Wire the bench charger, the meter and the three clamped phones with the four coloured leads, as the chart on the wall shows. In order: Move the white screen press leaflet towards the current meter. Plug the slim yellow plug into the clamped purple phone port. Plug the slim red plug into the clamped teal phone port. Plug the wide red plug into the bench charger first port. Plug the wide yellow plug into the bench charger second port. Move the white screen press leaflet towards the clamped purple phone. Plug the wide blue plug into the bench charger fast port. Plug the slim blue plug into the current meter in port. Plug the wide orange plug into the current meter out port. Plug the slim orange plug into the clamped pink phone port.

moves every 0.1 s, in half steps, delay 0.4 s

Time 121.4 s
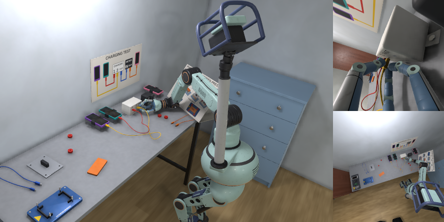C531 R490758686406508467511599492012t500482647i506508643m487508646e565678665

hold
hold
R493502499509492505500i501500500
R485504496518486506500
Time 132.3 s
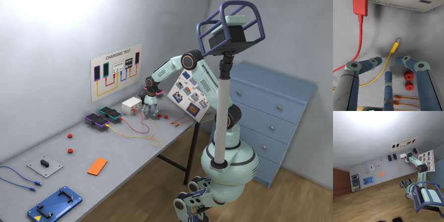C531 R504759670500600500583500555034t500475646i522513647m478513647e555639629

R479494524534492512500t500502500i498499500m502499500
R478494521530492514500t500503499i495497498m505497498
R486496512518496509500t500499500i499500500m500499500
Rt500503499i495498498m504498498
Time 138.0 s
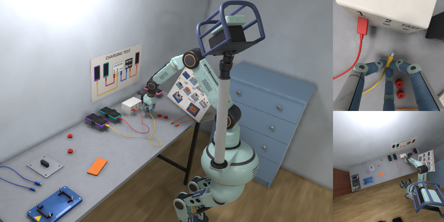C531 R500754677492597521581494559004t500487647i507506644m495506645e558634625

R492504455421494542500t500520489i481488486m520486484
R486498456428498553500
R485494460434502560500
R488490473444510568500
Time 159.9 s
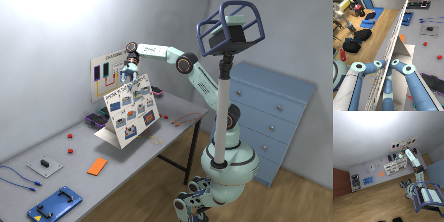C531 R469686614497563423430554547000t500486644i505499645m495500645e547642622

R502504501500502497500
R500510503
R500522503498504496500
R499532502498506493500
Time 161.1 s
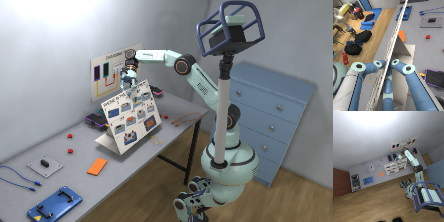C531 R468698616497562422437559550000t500486644i505499645m496501645e545646623

R495522503
R496514502
R499508502
hold
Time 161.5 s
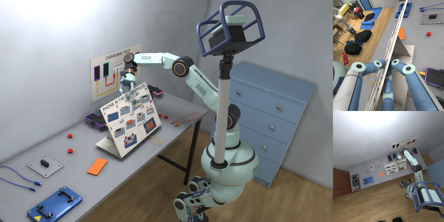C531 R466705617498562422437560549000t500486644i505499645m496500645e543650625

hold
R500498500
hold
R500502500
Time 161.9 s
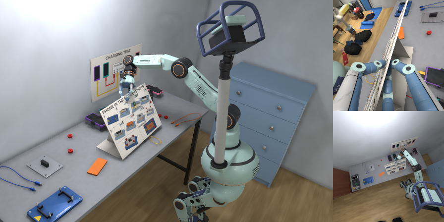C531 R466707617498562422437560549000t500486644i505499645m495500645e542651625

R502504501
R502506501
R500506503
R500506503
R502504501
R500504500
hold
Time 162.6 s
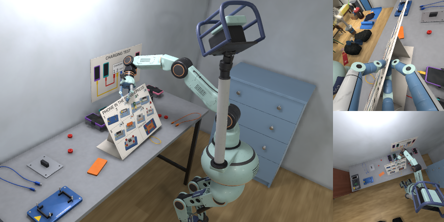C531 R466708617498562422437560549000t500486644i505499645m496500645e542652625

hold
hold
Rt500510495i483493489m516492489
R500500500t500499500i499500500m501500500
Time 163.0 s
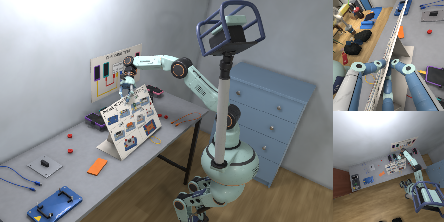C531 R466709618498562422437560549000t500486644i505499645m496500645e542652625

Rt500498500i502501500m498501500
Rt500497500i503502500m497502500
Rt500495500i508506499m491506500
Rt500492501i509508500m491507500
Ri507507501m492506501
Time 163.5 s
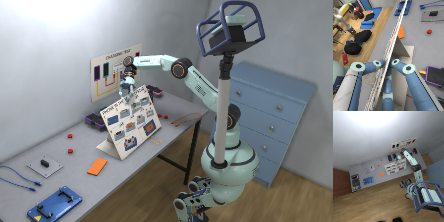C531 R466709618498562421437561549004t500483645i507500647m494501646e542652625

Rt500498501i504505501m496504501
Rt500498501i506505501m494505501
Rt500501501i505504500
Rt500493501i511507500m489507500
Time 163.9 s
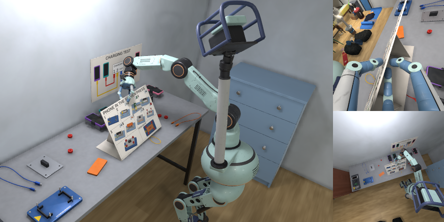C531 R466709618498562421438561549022t500476645i515507646m486507646e542652625

hold
Rt500494500
hold
hold
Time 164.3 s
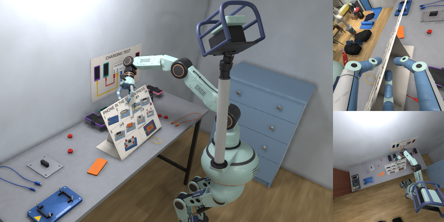C531 R466709618498562421438561549034t500474647i521512647m479512647e542652625

hold
R499500502
R498498503
R497492508502500501500
R496482515502500504500
R494468523504500508500
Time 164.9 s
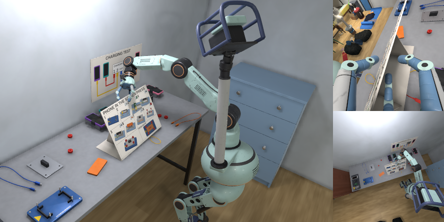C531 R466709618498562421438561549048t500468647i528516647m473516647e542652626

R491456534507500511500
R493454535507500511500
R496462528505500509500
R498474516502500507500
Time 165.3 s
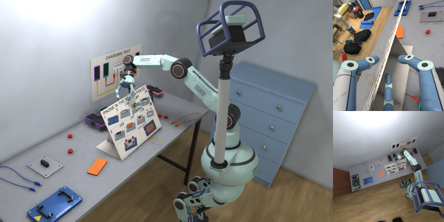C531 R465706620497563422436559550048t500468647i528516647m473516647e542652626

hold
hold
hold
R504488498
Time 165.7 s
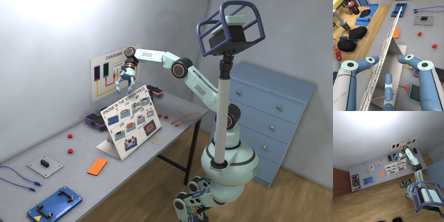C531 R464697627492566425432551553048t500468647i528516647m473516647e543652628

R510470500502500501500t500506500i495497500m505497500
R523450513510496510500t500503499i497499499m502499499
R535440530519488521500t500508497i489494496m510494496
R543442552532478530500t500505500i496498500m504498500
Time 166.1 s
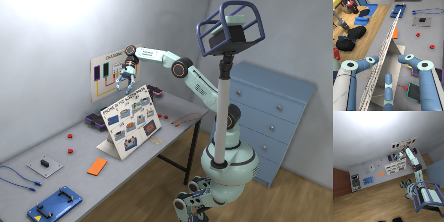C531 R464696627492566425432551552048t500468647i528516647m473516647e543652628

R546454567541470535500t500502501m502499501
R538468558545458536500t500501502i499500502m500500502
R527480540547446534500t500503501i497498501m502498501
R514490521546438529500t500504500i496498500m503498500
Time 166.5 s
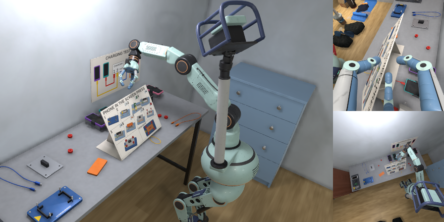C531 R469685632488572432423537553034t500475645i521512645m479512645e551642627

R503496510543434524500t500505498i494497498m505497498
R495500503541430519500t500512495i485491493m515492493
R493500499539430518500t500503499i496497498m504498499
R486500492537428514500t500506498i493496496m507496497
